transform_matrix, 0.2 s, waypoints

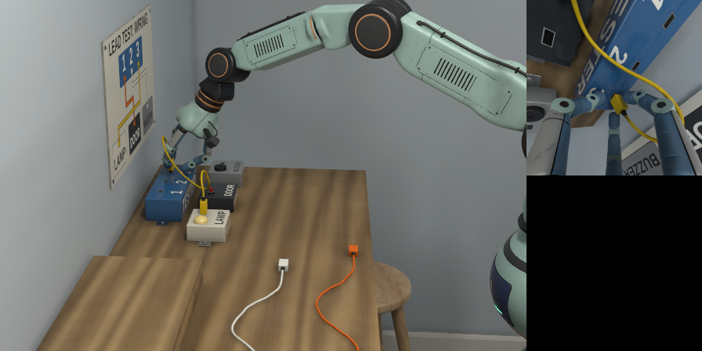R 706 -275 926, 48 -8 -87, 88 2 48, 31, tips 0 -23 146, 20 11 147, -21 12 147. Base. Camera 384 1512 1557, 7 -94 -34, -100 -7 0
matrix: 0.018 0.878 0.478 0.706 0.997 0.022 -0.078 -0.275 -0.079 0.478 -0.875 0.926; gripper: 0.031; thumb: 0.000 -0.023 0.146; index: 0.020 0.011 0.147; middle: -0.021 0.012 0.147
base: 0.000 0.000 0.000

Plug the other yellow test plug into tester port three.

matrix: 0.010 0.884 0.468 0.708 1.000 0.005 -0.030 -0.275 -0.029 0.468 -0.883 0.936; index: 0.021 0.012 0.147; middle: -0.020 0.012 0.147
